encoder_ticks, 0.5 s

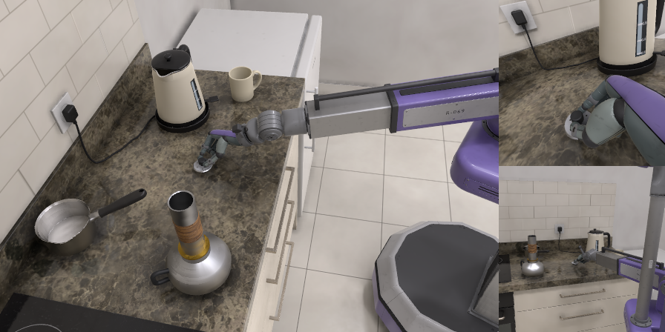R joints -36 84 191 -18 -26 85, 747 515 29, 25 73 -64, 95 -32 0, 3, tips 15 33 122, 15 65 123, 7 36 85, -9 31 77, -18 32 69. Torso joints 620. Base. Camera 59 1138 946, 44 -53 -72, -81 -58 -7
1637,3001,191,1840,1755,3013,3,15,33,122,15,65,123,7,36,85,-9,31,77,-18,32,69,620,0,0,2048

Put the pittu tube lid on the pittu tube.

1628,3027,188,1845,1728,3007,0,16,44,118,16,54,121,7,33,77,-9,29,70,-16,30,61,620,0,0,2048
